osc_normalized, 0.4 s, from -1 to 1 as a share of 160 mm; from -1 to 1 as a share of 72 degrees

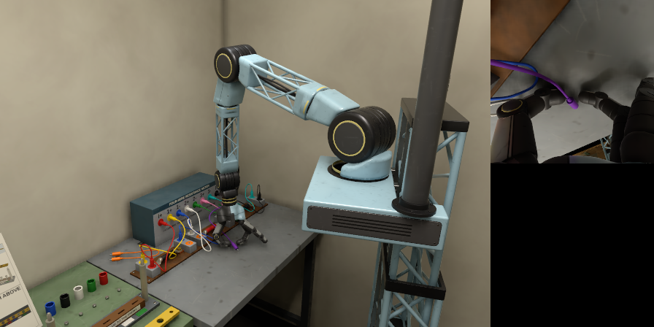R 506 -290 8, -13 9 -99, -89 -46 7, 20, tips 0 -23 157, 30 121 160, 0 21 160, -30 124 157. Base. Camera 78 1042 832, 26 -91 -32, -96 -28 1

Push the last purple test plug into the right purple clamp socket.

[-0.024, 0.048, 0.165, 0.000, 0.000, 0.000, 0.75, 0.000, 0.000, 0.000, 0.000, 0.004, -0.008, 0.000, 0.000, 0.000, 0.000, 0.000, 0.000, 0.000, 0.000, 0.000]
